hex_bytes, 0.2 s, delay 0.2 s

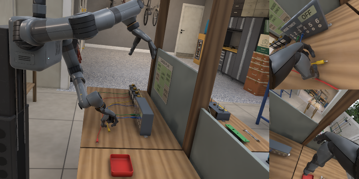R 63 194 1229, 0 100 0, 100 0 -5, 96, tips 17 -13 122, 29 106 123, 6 107 125, -18 107 121. L -77 683 1325, 0 100 -3, -79 -2 -61, 15, tips 17 -25 108, 26 -68 109, 6 -44 75, -13 -40 66. Base. Camera 705, 4 30 95, 99 -13 0

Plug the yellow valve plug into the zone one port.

8008008008008008000008008008008008008008008008008008008008017FF8608017FE7D5D94800800800800800800800800800800800800800800800
